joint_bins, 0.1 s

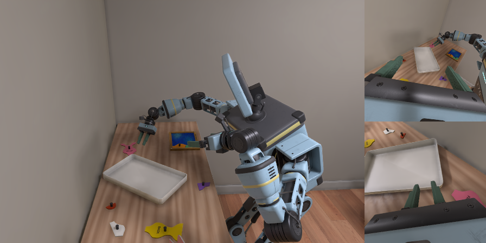R joints 119 80 -106 74 -39 51 -72, 559 -529 121, 53 51 -68, 70 -72 1, 29. L joints 99 46 -19 116 -75 79 -3, 455 161 474, 33 -87 -38, -94 -34 -5, 110. Torso joints 392. Base. Camera 852 1024 980, -31 -86 -41, -94 34 1

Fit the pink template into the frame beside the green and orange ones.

128 129 128 128 126 123 133 92 128 128 128 128 128 128 128 255 128 128 128 128
